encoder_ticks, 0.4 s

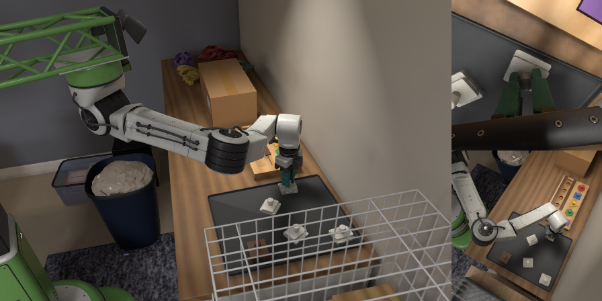R joints 62 85 -109 102 80 -73 116, 833 -178 41, 0 0 -100, 96 28 0, 18. Torso joints 409. Base. Camera 213 -927 852, 38 73 -57, 86 -50 -7
2758,3013,808,3209,2961,1221,3366,18,409,0,0,2048

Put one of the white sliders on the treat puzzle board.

2759,3038,818,3226,2984,1215,3337,0,413,0,0,2048
